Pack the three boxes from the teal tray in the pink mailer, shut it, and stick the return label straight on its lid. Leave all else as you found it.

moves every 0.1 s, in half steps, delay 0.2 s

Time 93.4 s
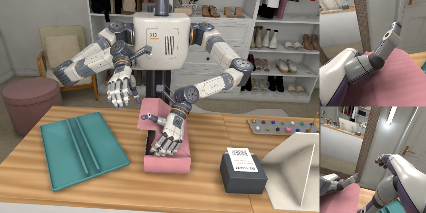C531 R480599412528583452481456412096t516479618i521615619m504616620r487615617l472613596e399606489 L497636401444582484493515599000t611447539i521446626m504445626r487447622l466445609e588598484

R502546482499502504500 L501496494t499499500l498499499
R484546496 L507486491500500500500t499500502r500497501l501499500
R480536499 L518474488500502500500
R486524500 L548458486499500496500r500506500l501502501
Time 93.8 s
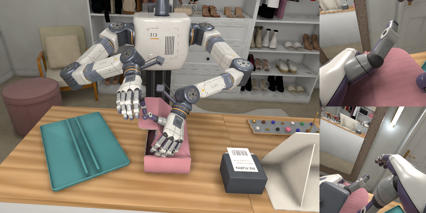C531 R485605405521586453484455412096t516479618i521615619m504616620r487615617l472613596e409606483 L497635400444582484493514599000t609445536i521446626m504445626r487440621l465444608e587598484

Rt499500499 L578452488495498489500m500501499e549458511
Rt498499499 L592468494491496479500e554460515
Rt500499499 L589494502488496468500r500501500
Rt498499500 L582512509485496462500
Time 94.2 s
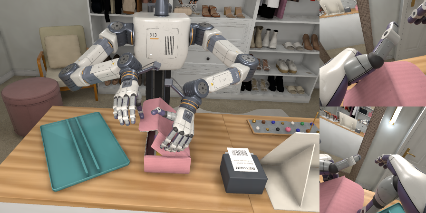C531 R483609405521585452484455412096t516479618i521615619m504616620r487615617l472613596e406609485 L508628398448584482493517598000t609445538i521445626m504446625r488445622l466445609e593593485

L577520514487494462500
Rt498499499 L578528533489496462500
Rt502499499 L576536552493498465500e550494531
Rt502499499 L560544568498500469500
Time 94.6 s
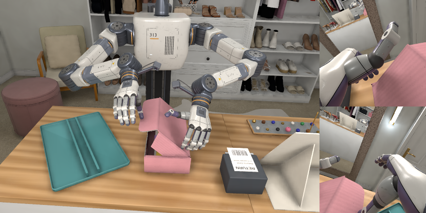C531 R483609405521585452484455412096t515479618i521615619m504616620r487615617l472613596e406609485 L525630400471592473495527596000t609445538i521445626m504446625r488445622l466445609e601590489

Rt501499500 L539548574503500474500
Rt497500500 L511552570507500481500
Rt501500500 L491546555506500487500
Rt501500499 L485532534505500493500
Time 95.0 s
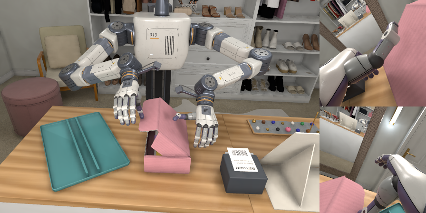C531 R483609405521585452484455412096t515478617i521615619m504616620r487615617l472613596e406609485 L535637411488595471500529596000t609445538i521445626m504446625r488445622l466445609e610590495

hold
Rt500501500
Rt502500500 L500500500
Rt498501500
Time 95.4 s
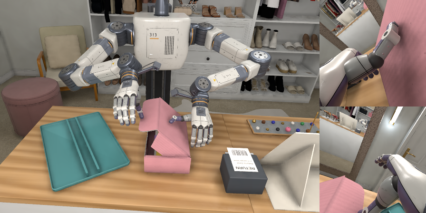C531 R483609405521585452484455412096t515478617i521615619m504616620r487615617l472613596e406608485 L534644419494596474502526597000t609445538i521445626m504446625r488445622l466445609e610592496

R500512500500500498500t502500500 L496500499501500496500
R498534500499500494500t498501500 L488502500500500488500e482488483
R498554500499500490500t502500500e485526522 L484502502500500484500
R498564498498500484500t499500500 L488502500500500486500t500501503
R508564499498500482500t505499500 L494500499500500488500t499502504
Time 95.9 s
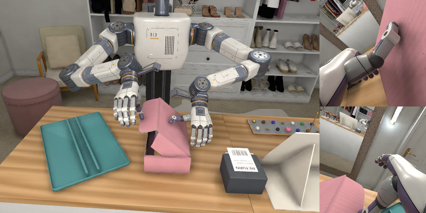C531 R483611405522585452483455412096t515479617i521615619m504616620r487615617l472613596e406610486 L534644419496597474503526597000t609444538i521445626m504446625r488445622l466445609e609592494

R520558499499500480500t504500500 L498502500499500490500t499502505
R533544498499500480500t505500500 L498502500499500490500i500500499
R543532498498500482500t504500500 L496504499499500492500t499501503
R541520497498502486500t500500501 L498504500501500492500t498500502
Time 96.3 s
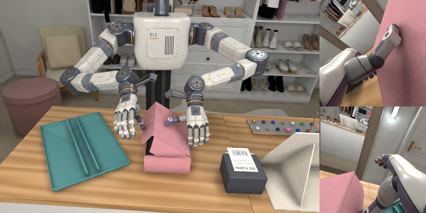C531 R484623405532582452479457412096t513479617i521615619m504616620r487615617l472613596e404617491 L532644419505596474505526596000t608445541i521446626m504446625r488445622l466445609e606590492

Rt505499500 Lt498500501
R510504497499502496500t503500500 Lt498499498i501500501
Rt508499500 Lt498498497i501502500
Rt506500500 Lt498498498i501504500
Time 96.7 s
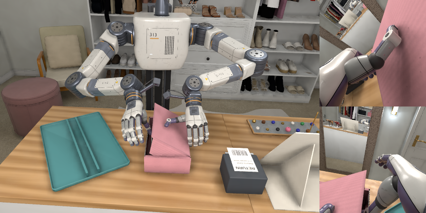C531 R491627405539579452475459412096t510479617i521615619m504616620r487615617l472613596e408621492 L532644419508596474506526596000t606445542i521446624m504446625r488445622l466445609e604590491

Lt499502504i500503500
Rt505500500 Lt499504507i499502500
Rt501500500 L496504501500502500500t499504507i499501499
R500500498 L498506502501502496500t499503505i499499499
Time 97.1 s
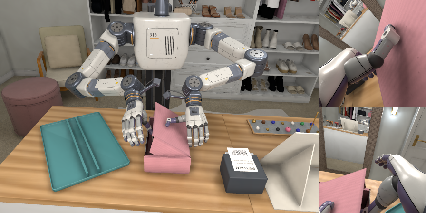C531 R491627405540578452475459412096t514479617i521615619m504616620r487615617l472613596e408622492 L532644419509596474505526596000t604444540i522447626m504446625r488445622l466445609e604589491

R496510497499500494500 L498508500499502490500t500501502i499495500
R492520497500500488500t506499500 L498508498498500482500t500500499
R488524496500502484500e485512518 L498510498499500476500t500499497i501495501
R486524496500502486500e485510518 L501512496500500472500i502498501
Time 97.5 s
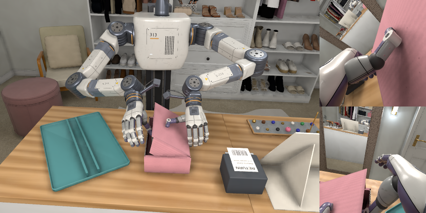C531 R491628405541578452475459413096t511479617i521615619m504616620r487615617l472613596e408622492 L532644419510596474506526596000t602445543i520446625m504446625r488445622l466445609e604589491

R480516497500500488500t505500501 L503516496500500472500
R472506498t502501501 L504518499499500474500t501503506i500504500
R460496499500502498500 L504520499501498478500t500505510i500506499
R454490500499502504500t505500500 L506518499502498482500t500505512i500506499
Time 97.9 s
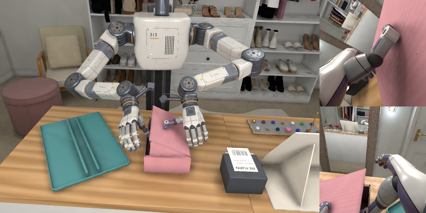C531 R488632405547574452472461412096t513479617i521615619m504616620r487615617l472613596e405624496 L533644418523593472510526596000t602443537i521443626m504446625r488445622l466445609e600588488

R449480505501502510500t506500500 L510520499500500482500t499505510i500507498
R452476510500500512500t501499500 L510520501500500482500t498505511i500503499
R469482508501500508500t498499500 L508514501t497506511i499499500
R486494502501500504500 L506510501501500492500
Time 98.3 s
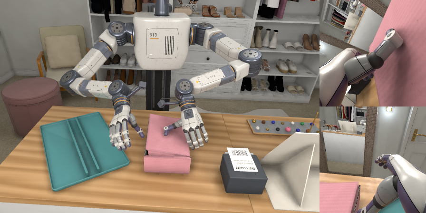C531 R479630405546574451472460413096t517479618i521615619m504616620r487615617l472613596e399622499 L535647418533590473512524596000t602447546i521449625m504446625r488445622l466445609e597588486

Rt499500500 L504508499t499501499i500492501
Lt500499497
Lt501498496i502492501
Lt499499499i502494502
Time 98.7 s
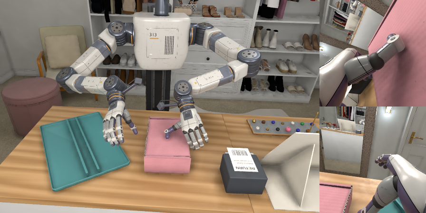C531 R475628406543576452473460413096t515478618i521615619m504616620r487615617l472613596e395619500 L535647418537589473513524596000t600450551i520448625m504446625r488445622l466445609e596589486

R500496502499500504500t500506504i500493504m500492504r500493504l500493505 L502496498500500500500t498501502i502500501
R503484506502498516500t500511506i500489506m500487505r500488505l500489507 L506472499500500514500t497503505i500506499
R504474515506496531500i500488506m500488504r500488504l500490507 L514446498503502525500t498502501i498508498e546472520
R501474526515492536500t500513503i500488503m500489502r500489502l501492505 L528422500507506521500i498506498e555454525
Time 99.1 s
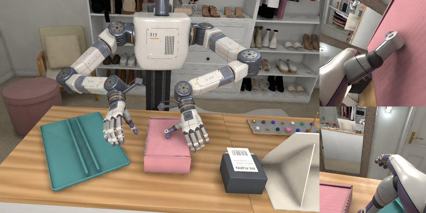C531 R475628406542577452474459413096t515480619i521614620m504614621r487614618l472611597e396619500 L536648418538589473513524596000t599448548i522440626m504446625r488445622l466445609e596589486

R495484536522488533500t500511501i500490501m500487500r500487500 L538418501511512510500i499501500e553448527
R491494541526486530500t500507501i500488500m500488500r500488500l501493503 L540424503515518492500i500498501e540444521
R489500541528484530500t500501500i500489500m500488500r500488500l500490504e493478491 L538438503517522480500e526446518
R489502541528484530500t500507500i500489500m500488500r500488500e492456485 L536446503518522474500e517448512
